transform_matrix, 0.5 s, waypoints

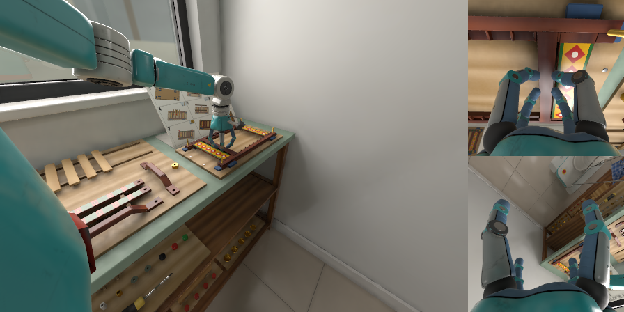R 444 -61 394, 0 0 -100, 0 100 0, 126, tips 0 -73 123, 72 0 123, 0 72 123, -72 0 123. L 515 456 41, -1 1 -100, -69 -73 0, 29, tips 0 21 122, 21 0 122, 0 -22 122, -22 0 123. Base. Head 42 32. Camera 143 60 331, 63 57 -53, 67 -74 0
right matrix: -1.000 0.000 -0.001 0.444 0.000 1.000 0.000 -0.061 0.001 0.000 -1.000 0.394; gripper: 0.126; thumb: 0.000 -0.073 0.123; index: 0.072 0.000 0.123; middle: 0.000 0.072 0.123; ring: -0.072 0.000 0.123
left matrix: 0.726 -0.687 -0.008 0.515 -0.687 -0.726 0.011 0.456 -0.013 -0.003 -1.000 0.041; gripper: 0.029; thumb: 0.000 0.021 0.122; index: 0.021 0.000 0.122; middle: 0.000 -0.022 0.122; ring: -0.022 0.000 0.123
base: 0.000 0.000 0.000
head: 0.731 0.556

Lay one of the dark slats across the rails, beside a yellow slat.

right matrix: -1.000 -0.001 -0.002 0.444 -0.001 1.000 0.000 -0.061 0.002 0.000 -1.000 0.394
left matrix: 0.718 -0.695 -0.010 0.515 -0.695 -0.719 0.018 0.455 -0.020 -0.006 -1.000 0.039; gripper: 0.047; thumb: 0.000 0.031 0.123; index: 0.030 0.000 0.123; middle: 0.000 -0.030 0.123; ring: -0.031 0.000 0.123
